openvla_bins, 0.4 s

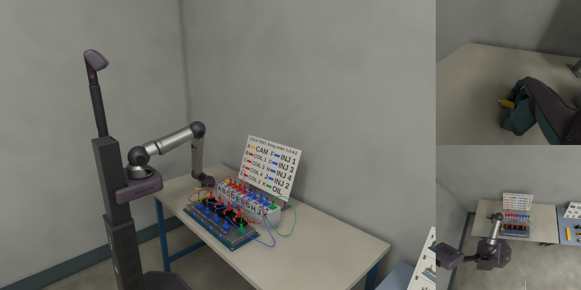R -77 295 1946, -18 68 71, 90 -18 40, 12, tips 17 28 107, 17 66 108, 6 43 74, -10 40 66, -21 39 59. Base. Camera 903, -4 -95 -32

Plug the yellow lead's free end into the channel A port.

128 128 128 128 128 128 8 128 132 129 129 121 128 128 128 129 128 128 128 128 128 128 128 128 128
